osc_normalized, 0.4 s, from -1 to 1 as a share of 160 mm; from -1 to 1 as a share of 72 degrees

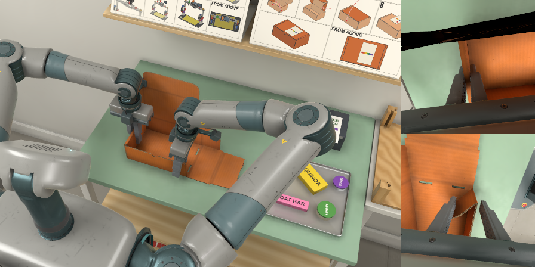R 492 -75 41, -3 13 -99, -100 1 3, 52. L 554 108 30, 1 2 -100, -1 -100 -2, 9. Base. Camera -221 -387 1157, 60 20 -78, 34 -94 1

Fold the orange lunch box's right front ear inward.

[0.000, 0.000, 0.000, -0.003, 0.000, 0.000, 1.00, 0.000, 0.000, 0.000, 0.000, 0.000, 0.000, 0.90, 0.000, 0.000, 0.000]
